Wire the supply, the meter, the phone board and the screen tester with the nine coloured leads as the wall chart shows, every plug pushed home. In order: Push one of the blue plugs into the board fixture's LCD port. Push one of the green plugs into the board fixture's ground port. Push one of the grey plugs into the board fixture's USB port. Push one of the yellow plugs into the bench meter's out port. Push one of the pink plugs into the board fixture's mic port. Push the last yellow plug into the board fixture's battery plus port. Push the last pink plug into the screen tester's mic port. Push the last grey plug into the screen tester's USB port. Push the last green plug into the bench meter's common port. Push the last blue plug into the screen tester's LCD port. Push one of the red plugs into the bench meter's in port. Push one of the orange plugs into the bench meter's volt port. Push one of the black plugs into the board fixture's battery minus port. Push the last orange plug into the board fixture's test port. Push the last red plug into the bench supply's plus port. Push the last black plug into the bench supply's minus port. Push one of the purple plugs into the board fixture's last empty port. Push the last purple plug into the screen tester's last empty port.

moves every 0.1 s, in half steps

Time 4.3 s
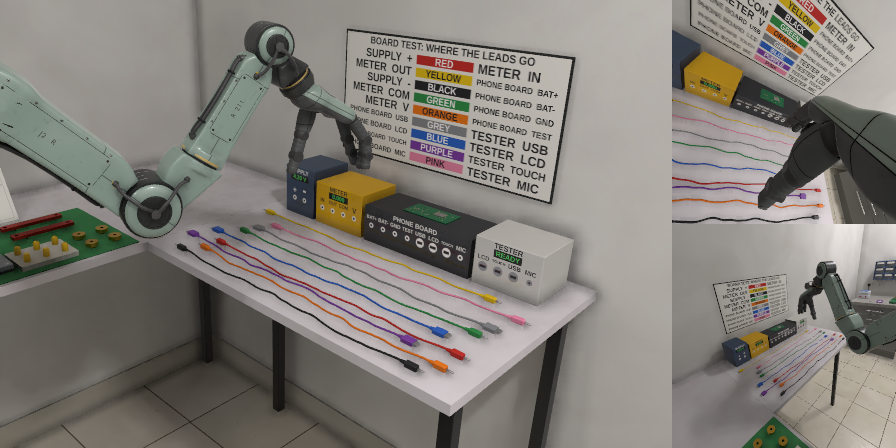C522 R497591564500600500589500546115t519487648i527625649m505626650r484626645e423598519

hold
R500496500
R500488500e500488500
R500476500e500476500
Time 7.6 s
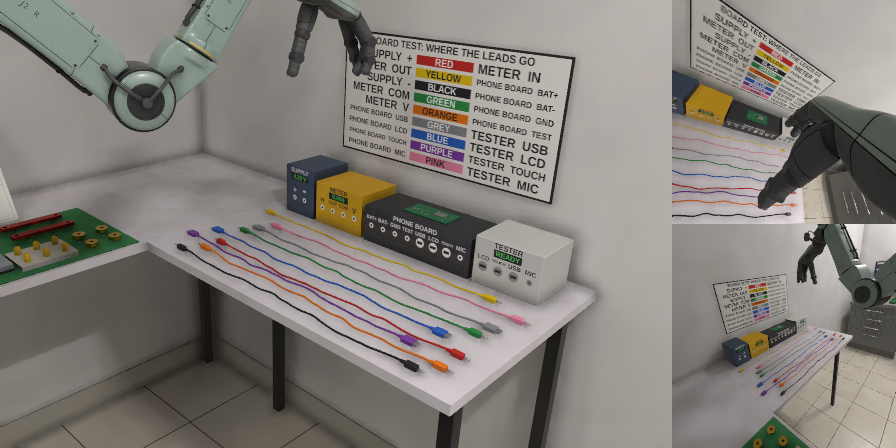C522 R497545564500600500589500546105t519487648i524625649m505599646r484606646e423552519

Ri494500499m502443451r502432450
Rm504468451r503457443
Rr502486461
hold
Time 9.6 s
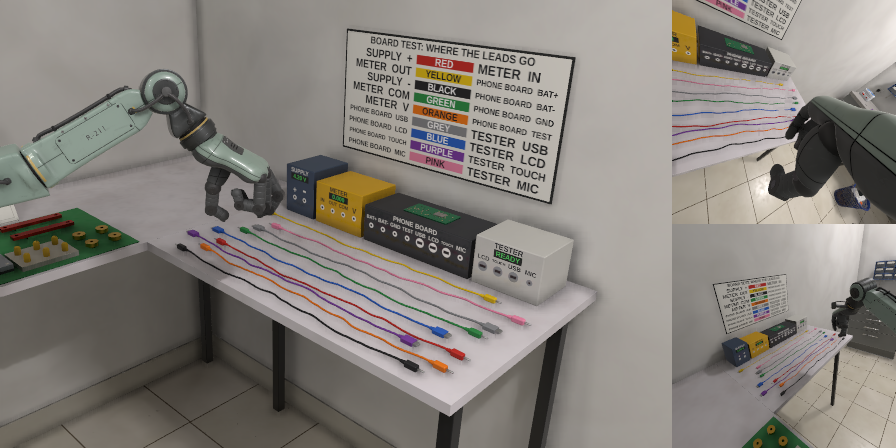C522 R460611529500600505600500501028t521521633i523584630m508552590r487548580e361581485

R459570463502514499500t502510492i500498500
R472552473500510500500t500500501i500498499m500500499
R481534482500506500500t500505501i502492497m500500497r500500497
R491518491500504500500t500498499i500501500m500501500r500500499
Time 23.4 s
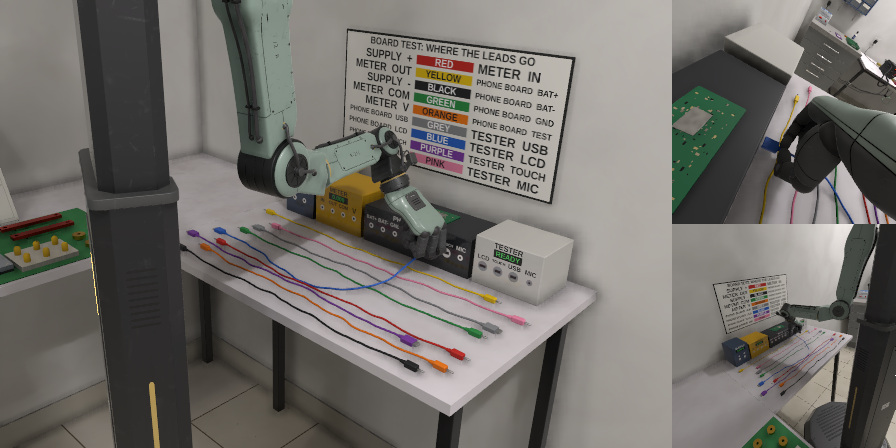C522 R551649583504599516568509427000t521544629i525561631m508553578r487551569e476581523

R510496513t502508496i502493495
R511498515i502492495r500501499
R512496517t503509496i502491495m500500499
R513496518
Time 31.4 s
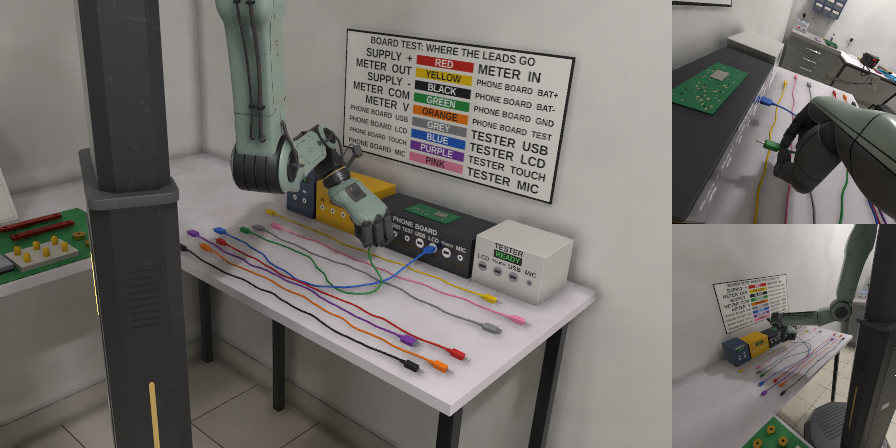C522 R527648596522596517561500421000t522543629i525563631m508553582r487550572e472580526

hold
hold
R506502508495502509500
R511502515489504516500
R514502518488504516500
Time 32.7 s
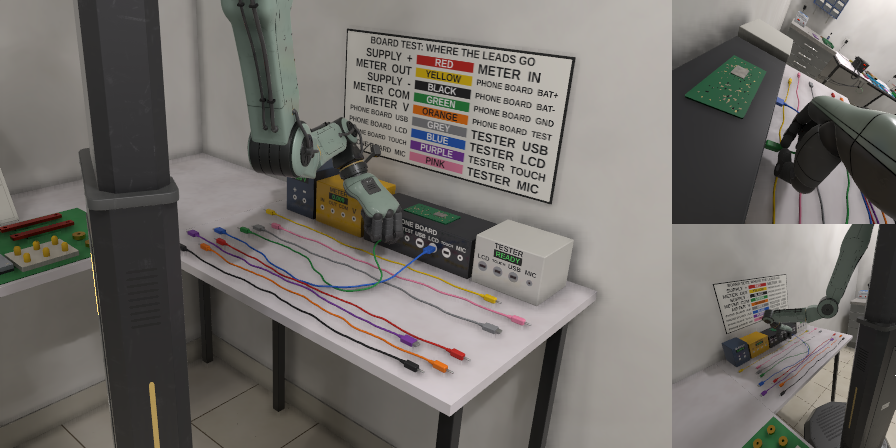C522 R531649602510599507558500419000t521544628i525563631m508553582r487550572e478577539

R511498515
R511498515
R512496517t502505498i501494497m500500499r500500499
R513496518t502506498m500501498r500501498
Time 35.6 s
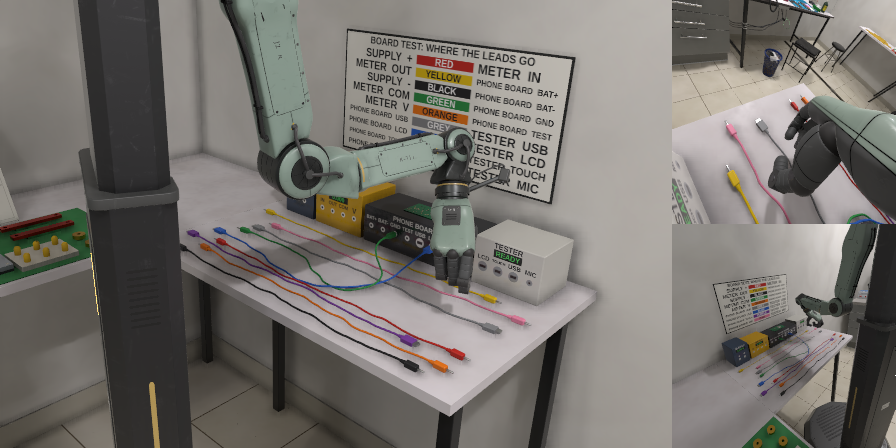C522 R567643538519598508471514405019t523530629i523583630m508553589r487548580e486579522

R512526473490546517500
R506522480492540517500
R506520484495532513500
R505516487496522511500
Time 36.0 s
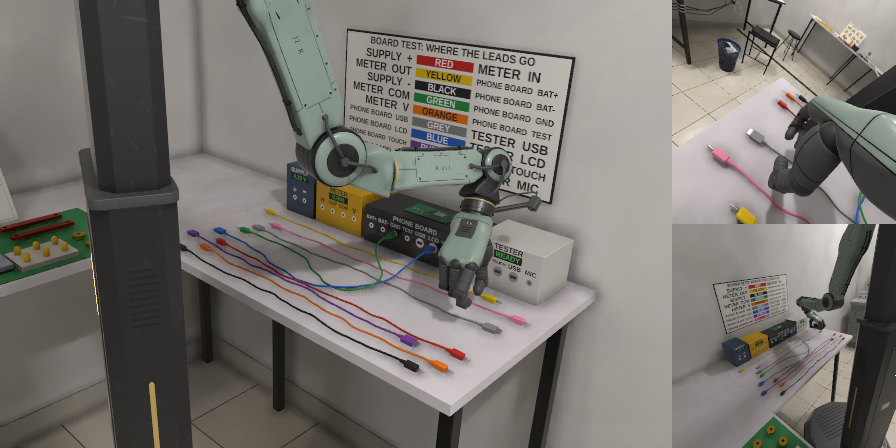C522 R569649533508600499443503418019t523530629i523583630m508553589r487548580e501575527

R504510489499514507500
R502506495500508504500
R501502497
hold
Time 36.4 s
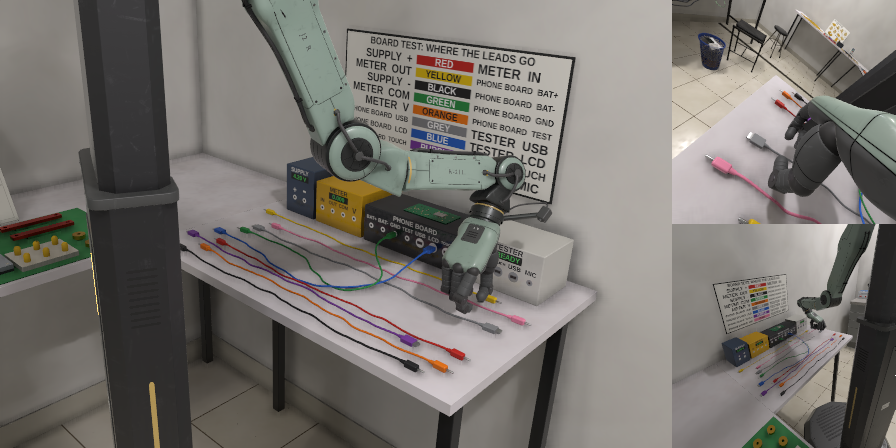C522 R569651531504600497437500422019t523530629i523583630m508553589r487548580e506573528

hold
R507514490500504500500t500503500i500497500
R513526481503510501500t500505500i500495500
R513530481503512503500
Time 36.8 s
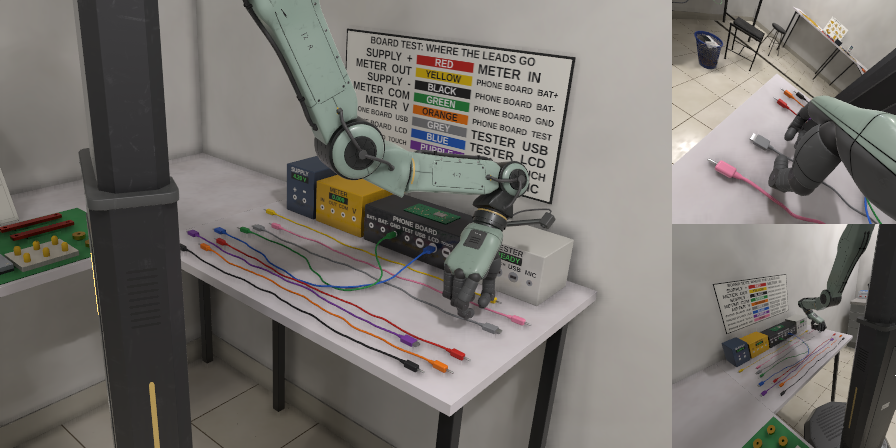C522 R570654529503600498434500425015t523532629i523580630m508553589r487548580e509572528

R511526486501510502500i501495500
R506520493501506502500i501495500
R502514499t500501500i501495500
R498508501t499502500i500495500
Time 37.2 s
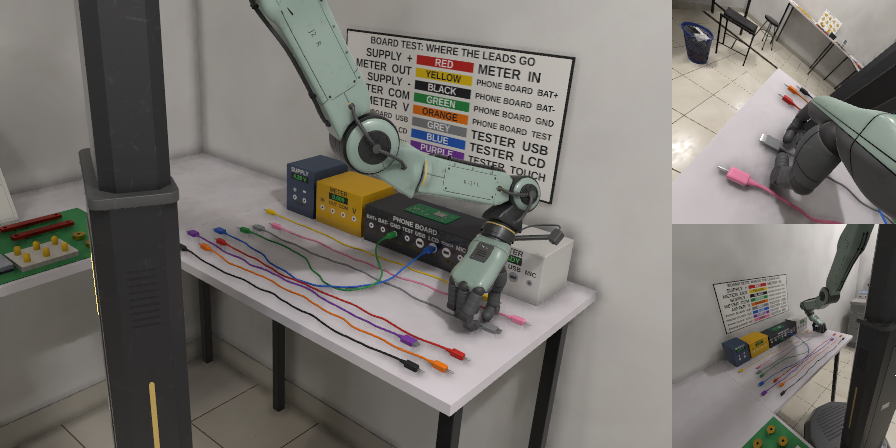C522 R572659527502600498430500428009t523535629i524574630m508553589r487548580e514570528

R500504500t500503500i500495500
Rt500504500i500495500
Rt500504500i500495500
R500502500t500503500i501495500
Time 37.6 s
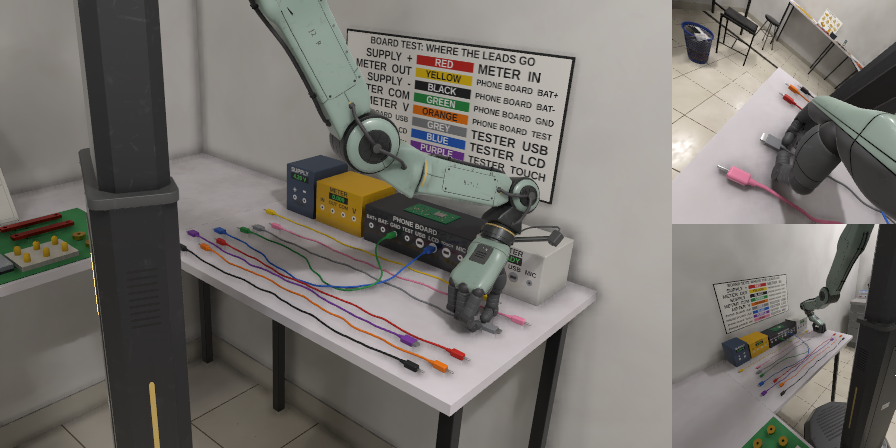C522 R572659527502600498430500428002t522539629i524568630m508552589r487548580e514570528

Rt500503500i501495500
Rt500504500i501496501
Rt500504500
Rt500505500i500498500
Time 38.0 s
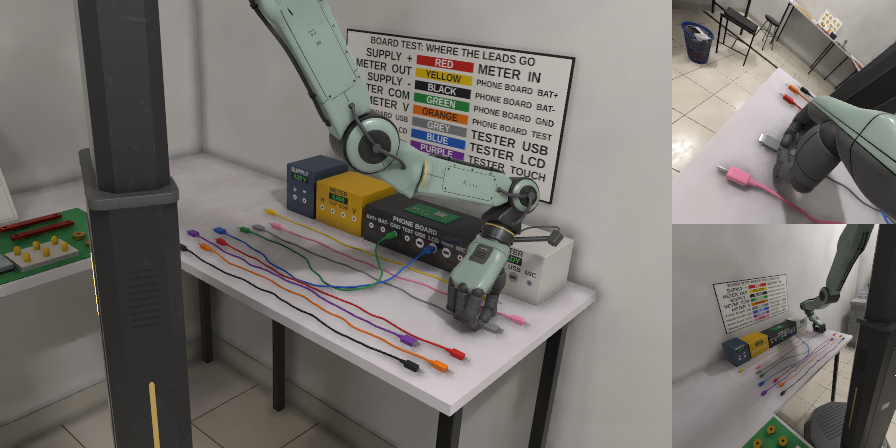C522 R572659527502600498430500428000t522543629i526564631m508552589r487548580e514570528

Rt500502499i500498499
R500502500t500504498i500496498m500500498r500500498
R500496500m500500496r500500496
R501490497500498500500
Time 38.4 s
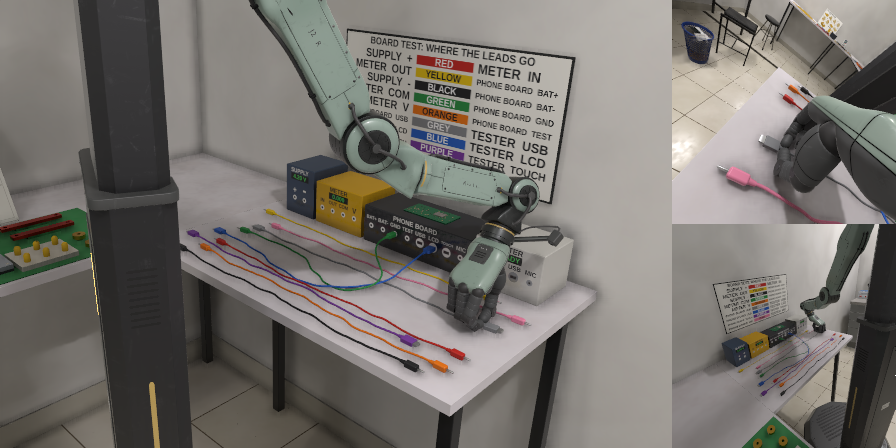C522 R572659527502600498430500428000t522544629i525563631m508553587r487548578e514570528

R501482497499494498500i501496498m500500496r500500497
R500474500498486496500
R497468503499478494500t501505498i501495498m500500497r500501497
R495462509498472490500m500500497
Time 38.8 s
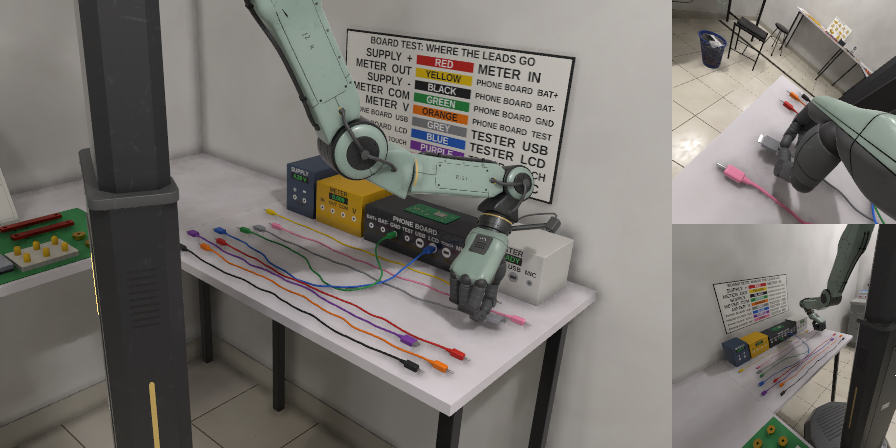C522 R572653527505600499438502421000t522544629i525562631m508553583r487549574e507573527

R488454518497464488500t501506497i501494497m500500497r500501497
R482450528498458490500t501507496i501493496m500500497r500501497
R475454542498454490500
R469462553498454490500t501509496m500501497r500501498
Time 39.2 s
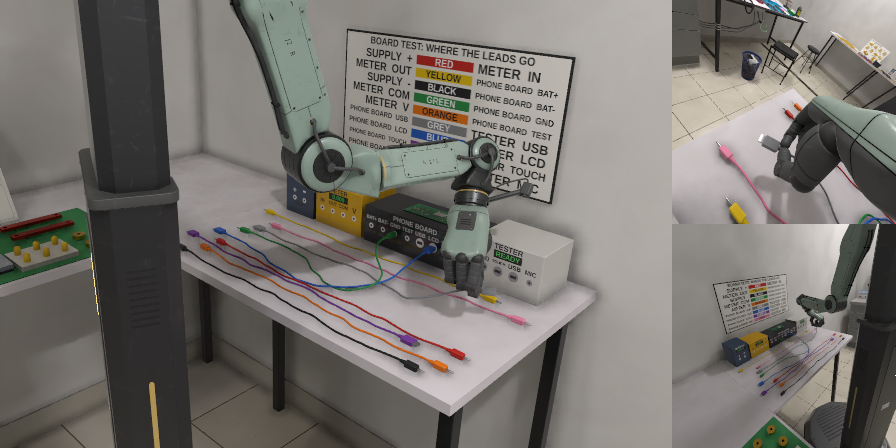C522 R569642534513599500465505406000t522544629i525562631m508553579r487550570e492578524

R461470566499454492500
R456476577499454492500m500501497r500501498
R453484585497454493500
R449492586498454495500
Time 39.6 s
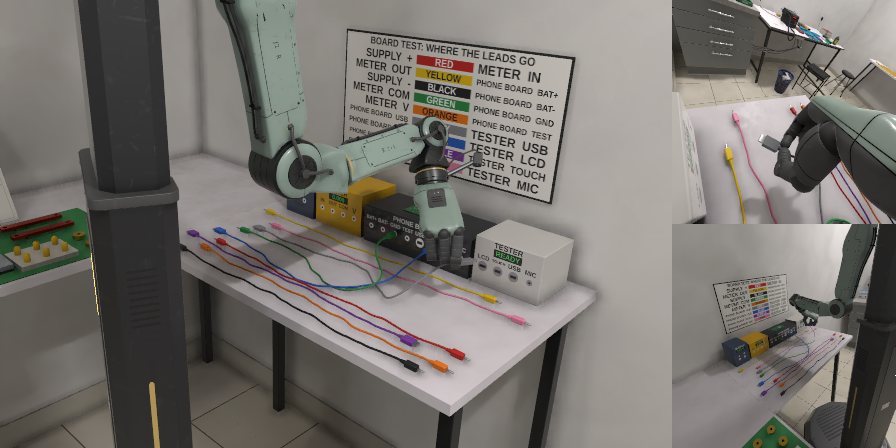C522 R560637550519598503500503400000t522545629i525562631m508554576r487551568e480580522

R449500586498454495500
R452506583499454494500
R457514574502458495500
R463518565502462495500
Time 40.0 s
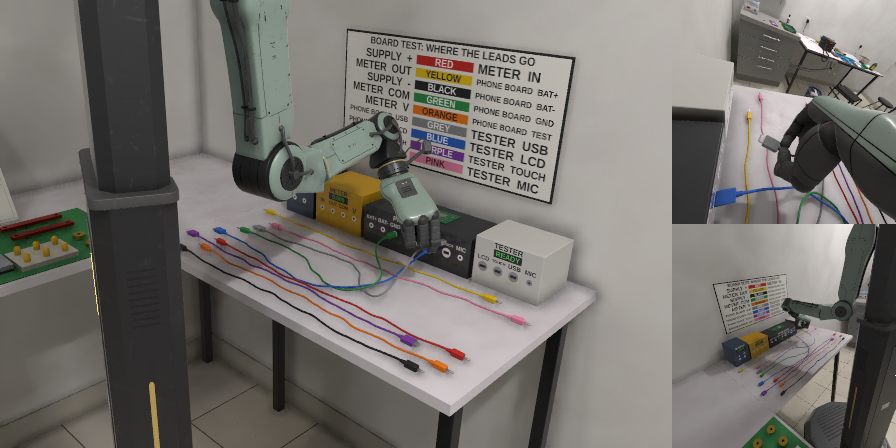C522 R549638568522597508533501406000t522545629i525562631m508554576r487551568e474581520

R468524556503466497500
R473528547503470497500
R478528538503474497500
R482526532504480498500
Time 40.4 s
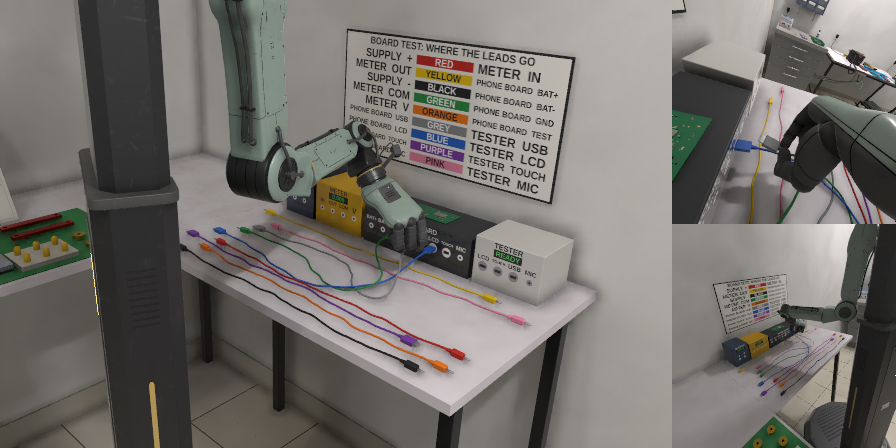C522 R543643578522596514554500416000t522545629i525562631m508554576r487551568e472581518

R485522524504486498500
R488518518502488499500
R492514512502492499500
R497510508503494501500
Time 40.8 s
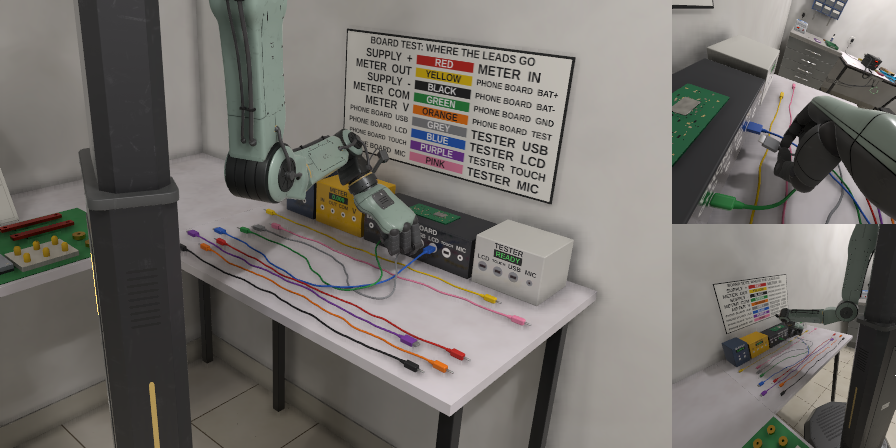C522 R540647583522596517561500421000t522545629i525562631m508554576r487551568e471581517

R498506505
R499502503500498500500
hold
hold
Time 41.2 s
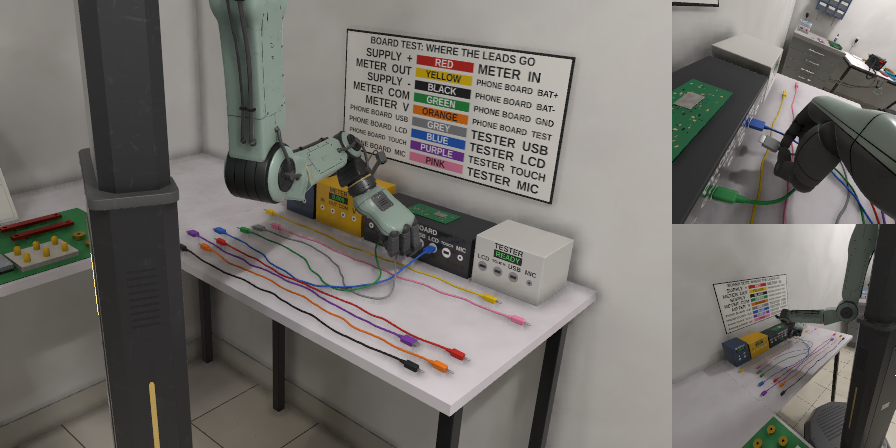C522 R540648584521596518563501422000t522545629i525562631m508554576r487551568e471581517

R506500508493496514500
R514500518486492528500
R516500521483490532500
R514500518486490528500
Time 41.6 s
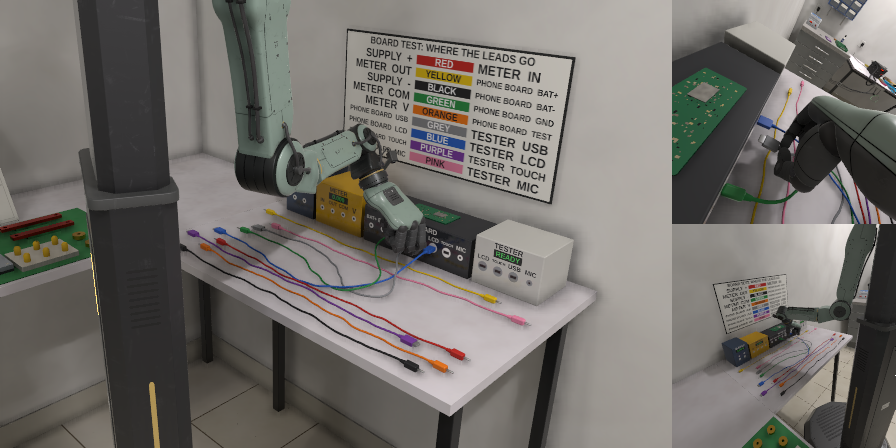C522 R542648586505599510566505425000t522545629i525562631m508554576r487551568e476580525

R509500511492494517500
R505498506
R504498505
R506500504
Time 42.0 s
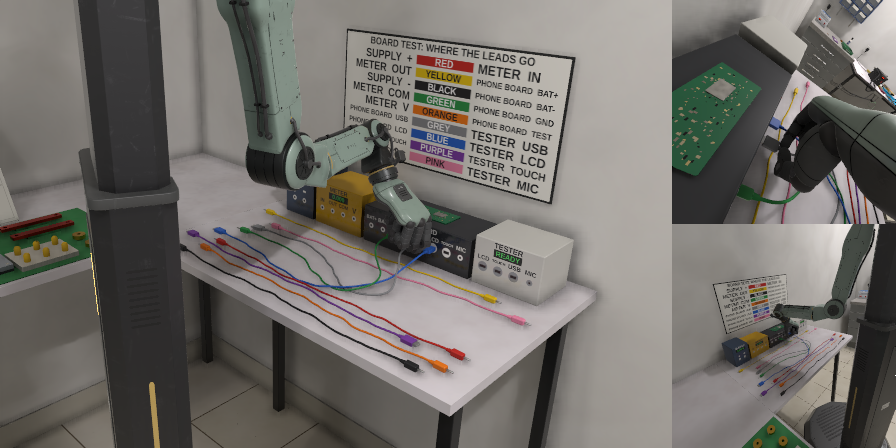C522 R543648588497600507568507427000t522545629i525562631m508554576r487551568e479579530

R506500504
R505500506
R506500508
R507498510
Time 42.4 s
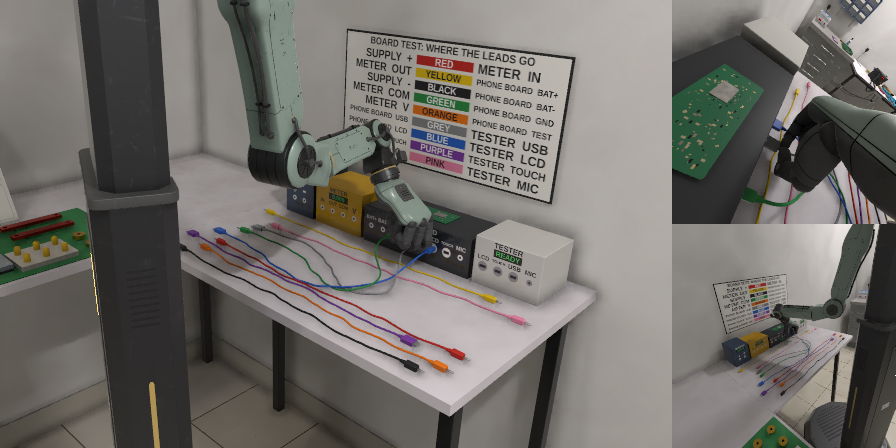C522 R544649589497600507568507427000t521545629i525562631m508554576r487551568e479579531

R508498512
R508498514
R509498516
R510498517
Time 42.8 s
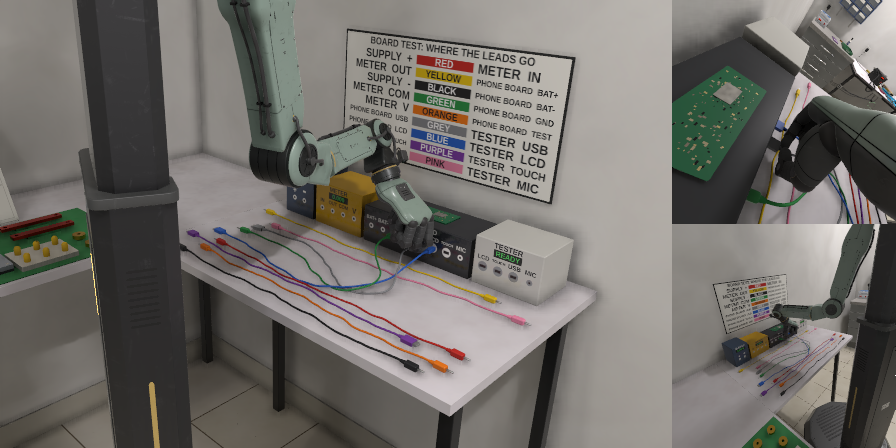C522 R544649590497600507567507427000t520545629i525563631m508554576r487551568e480579532

R513496518
R513496518
R509498516
hold
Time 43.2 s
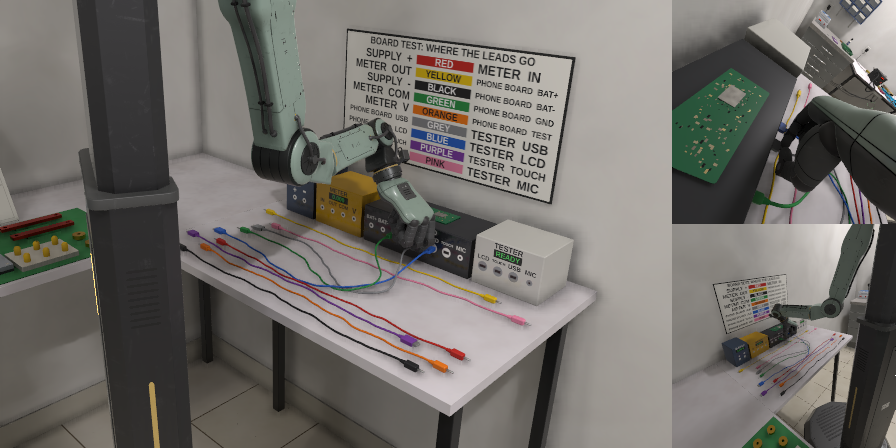C522 R545648591497600506567507426000t520546629i525564632m508554576r487551568e481579533

R508498514
hold
Rt503507496i502491495
R503498507500500500500t503501499i501497497m500500502r500499502
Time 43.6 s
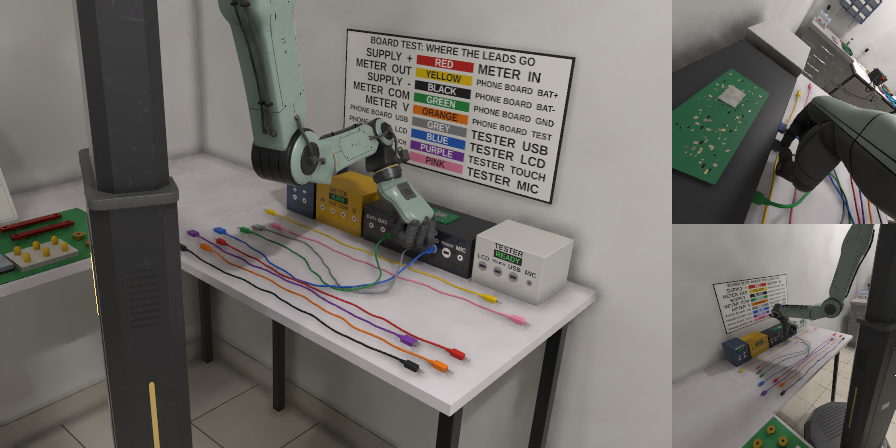C522 R545648591497600507567507426000t520546629i525564632m508554576r487551568e481579533

R499500498t502492501i499510499m500499505r500498507
R498500496t502486499i498518499m500498510r500497509
R495496494t500485500i497519500m500499507r500498508
R486474493500498500500t500491500i498515500m500500507r500499505
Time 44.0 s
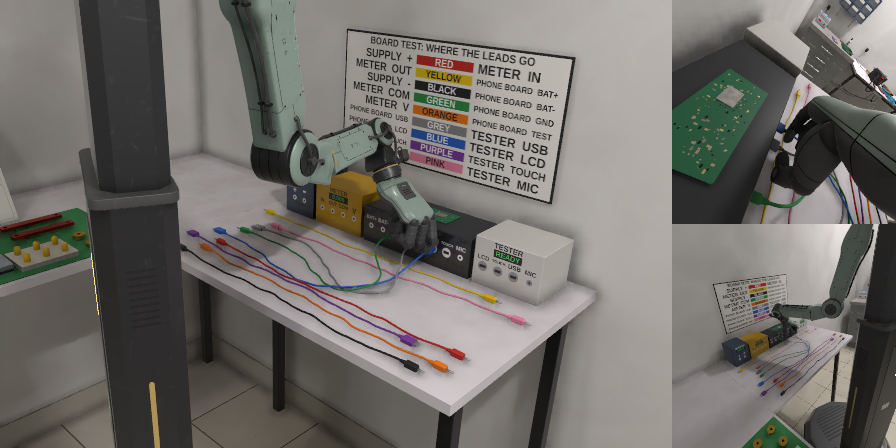C522 R545648590497600507567507426013t522533628i523579630m508552585r487548577e480579532

R478450499500494500500i499505500m500500505r500500503
R462450517500482500500i500499500m500500504
R447464533499472503500
R450476531499474503500
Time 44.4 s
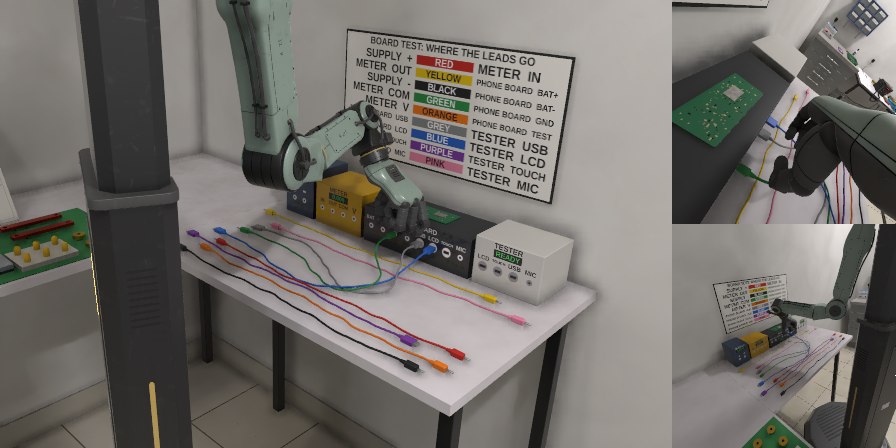C522 R536638593496600506576507436018t522530629i523583630m508552590r487548580e476580528

R466484522500482500500
R483492510
R495498502501498502500
hold
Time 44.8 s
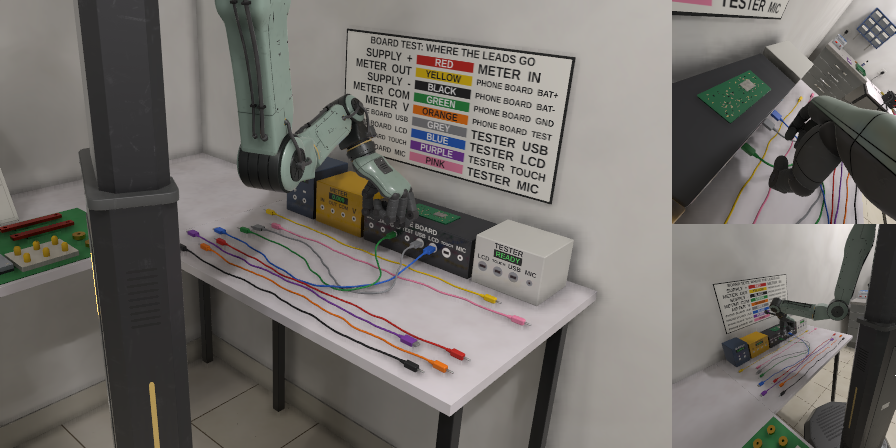C522 R532636596496600506581507442018t522530629i523583630m508552590r487548580e475580527

hold
R481500515500490500500t500496500i499504500
R459500531500476500500t500493500i499507500
R435500547500464500500t498490505i498509505
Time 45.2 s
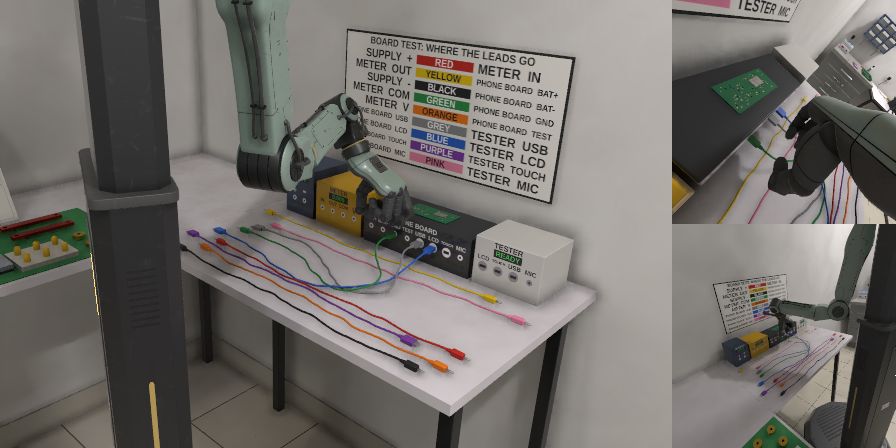C522 R527636599495600505586507449024t522527629i522586630m508552590r487548580e474580527

R418500561501454502500t496490511i498508510
R410500569501450502500t496490515i498510515
R409500571501450502500t499491514i499506513
R408498570499450503500t503491508i500509508
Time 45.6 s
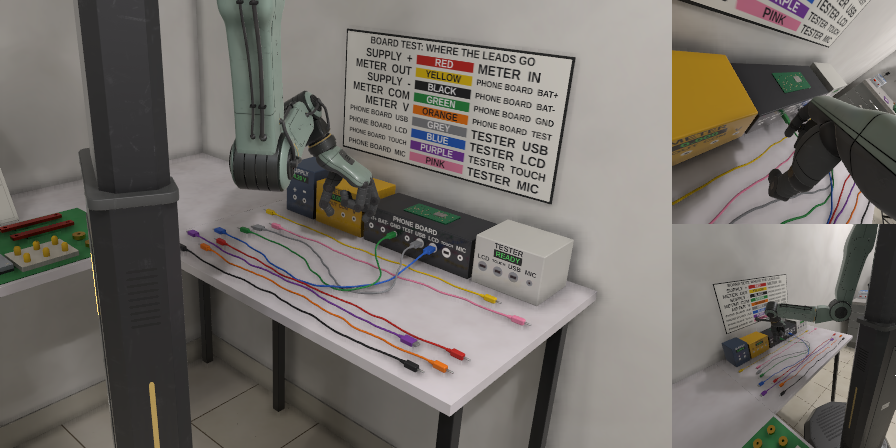C522 R508636613493600502598507483044t518513645i519599646m508552590r487548580e471580528

R410498569500450504500t503489504i500510504
R410500569502448504500t502490501i500512501
R409500571502448504500t500492500i500508500
R409502571502450504500t499495500
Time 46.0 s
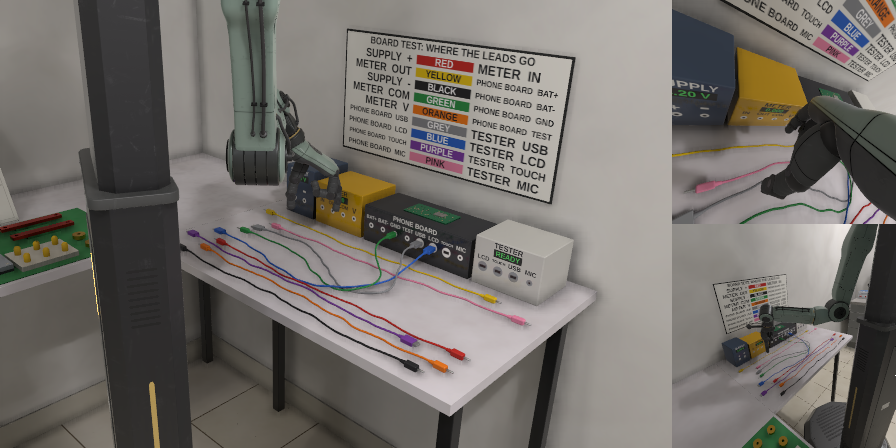C522 R488636628492600498597508522062t521501649i520612650m508552590r487548580e468579533

R409506571501450502500t498497500
R409510571501450502500t499499500
R410514569501450502500
R423518559501458502500
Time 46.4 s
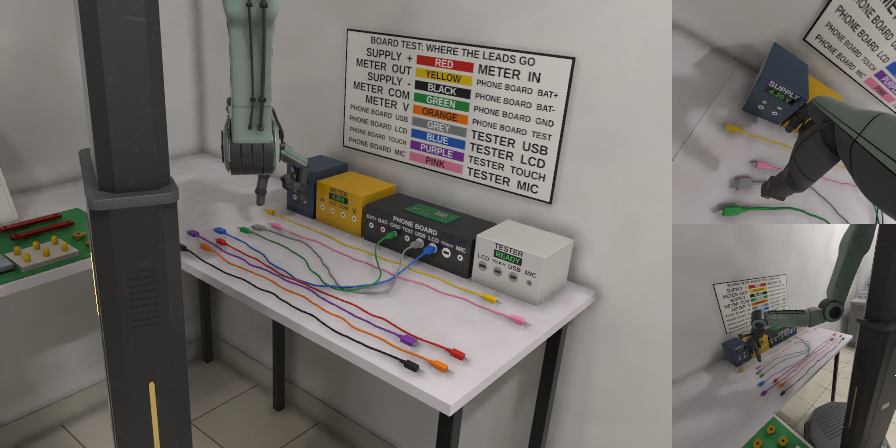C522 R468639643493600494582509556065t520498649i520613650m508552590r487548580e464577541

R440520547502466504500
R456518535502476504500
R471514524501484502500
R486508513501490502500
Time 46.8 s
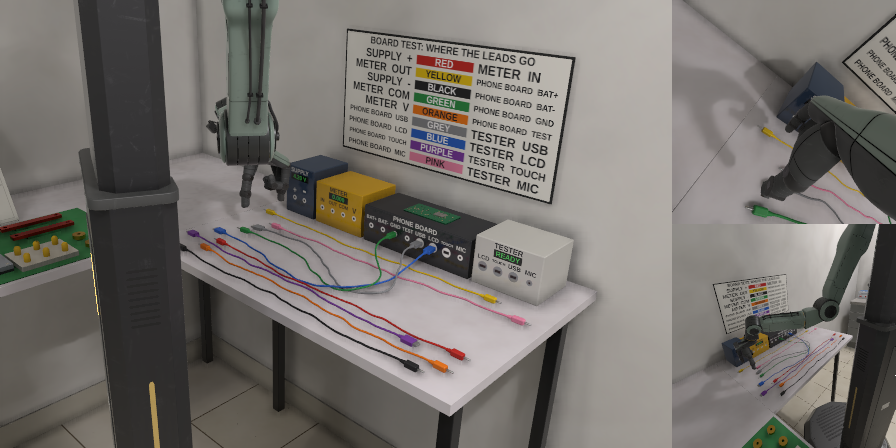C522 R458643651494600493569510571065t520499649i520613650m508552590r487548580e461575547

R495502504
R499500503
hold
hold
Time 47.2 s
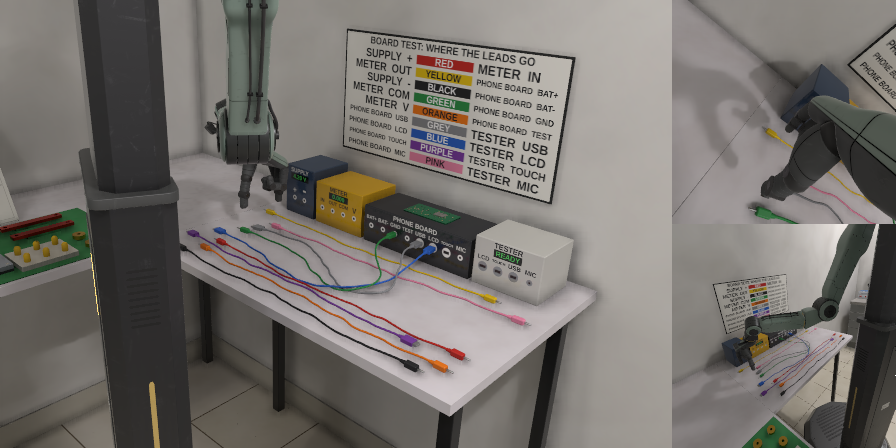C522 R457643652493600493568510573065t520499649i520613650m508552590r487548580e461575548

hold
R494518516
R490534531
R492536526
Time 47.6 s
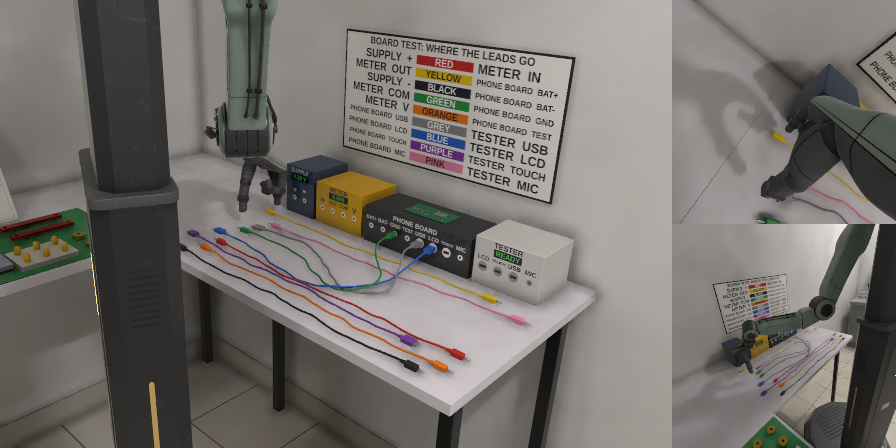C522 R455648656493599493568510573065t520499649i520613650m508552590r487548580e460573552

R498530510502500499500
R499518498
R499508494
R494502492
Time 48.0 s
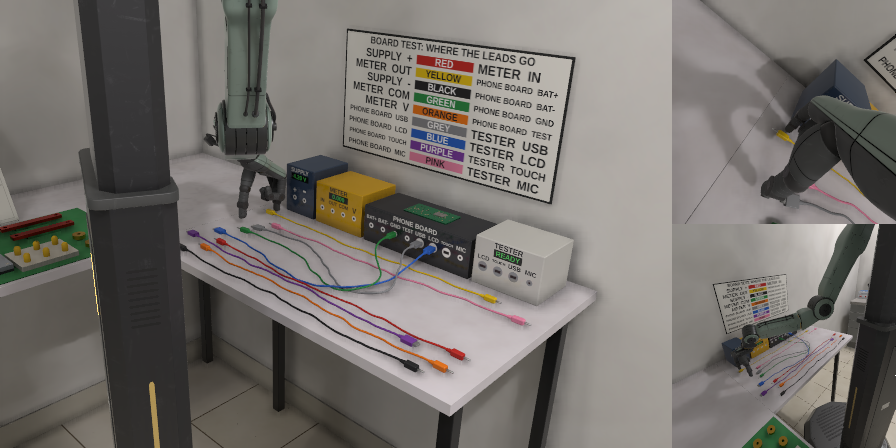C522 R455652656494600493568509573065t520499649i520613650m508552590r487548580e460572553

R488502488
R485500485
R483500481
R486500482
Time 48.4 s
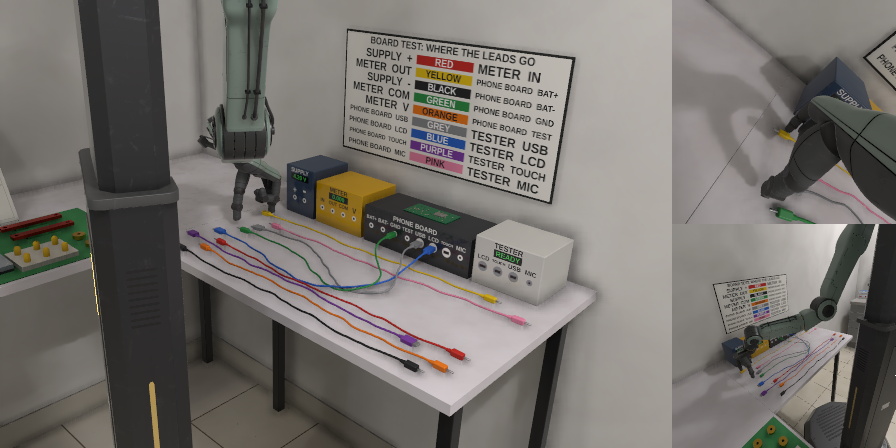C522 R452652653494600493568509573065t520499649i520614650m508552590r487548580e459574550

R491500489
R496500495
hold
hold
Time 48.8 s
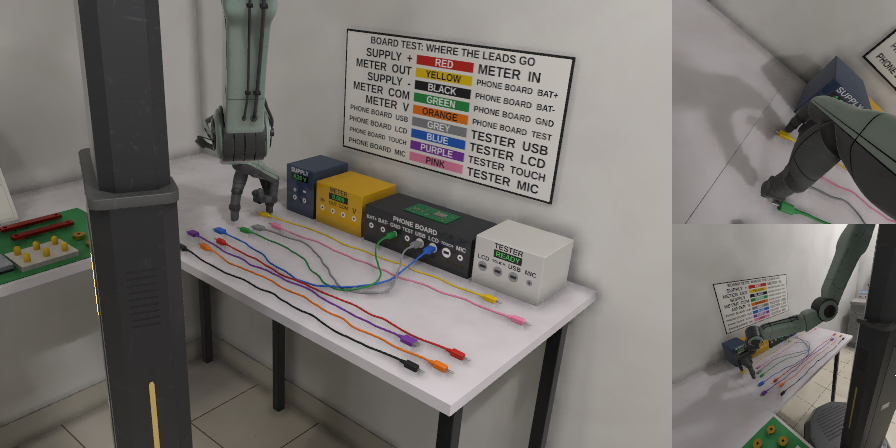C522 R451652652494600493568509573065t520499649i520614650m508552590r487548580e459574549

R500496500t500503500i500496500
R502490499t500507500i500492500
R506484499t500509500i500490500
R513484501503498501500t500509499i500489495
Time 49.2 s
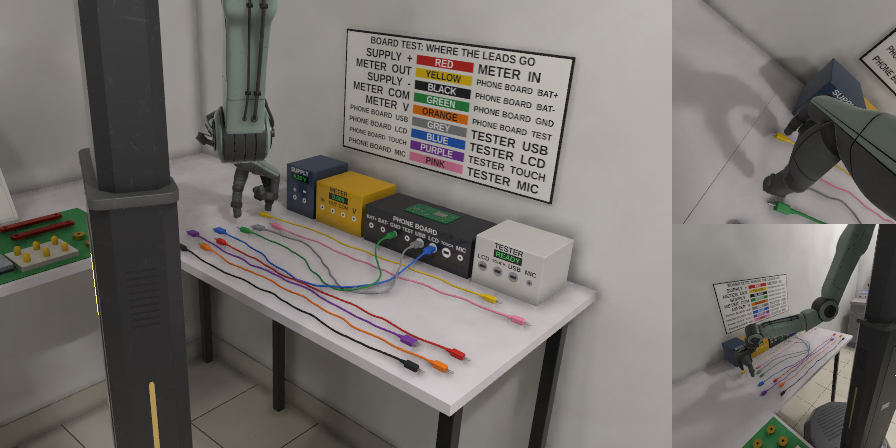C522 R452649652493600494568509573053t520506649i520604650m508552590r487548580e459574549

R518488501t500510494i500489490
R522492499504500500500t500511486i501490485
R524496500506500499500t501510484i502491486
R523500498504498500500t502507486i503492491
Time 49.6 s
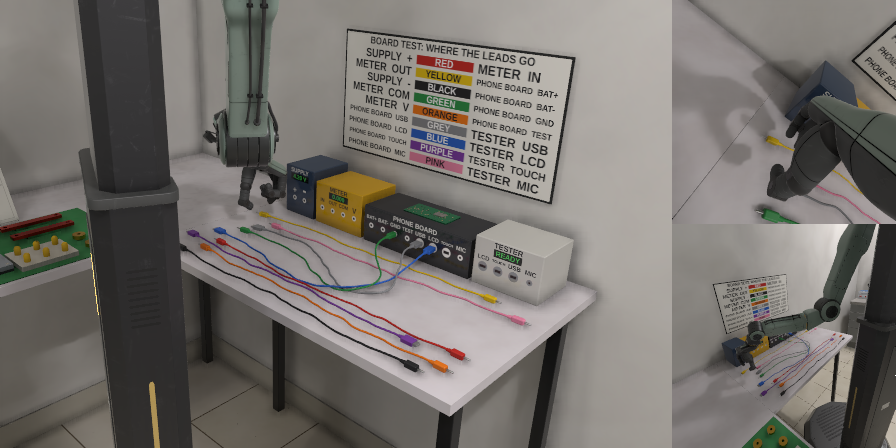C522 R457648652493600497567507574031t521521634i522589632m508552590r487548580e461576546

R523502498504498500500t502507493i501495497
R523504498506500499500i500497499
R523506498506500499500i500496500
R523506496504498500500
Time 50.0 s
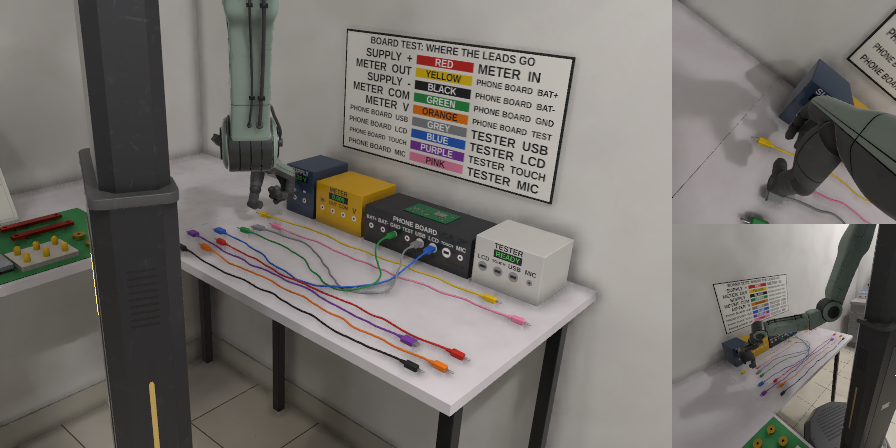C522 R462649652493600501566504575022t522526629i523584631m508552590r487548580e463577542

R523506496504498500500
R522506499504498500500t500504500
R517506499504500500500t500502499i500498499m500500499r500500499
R514506498504500500500t500500499i500500499m500501500r500501500
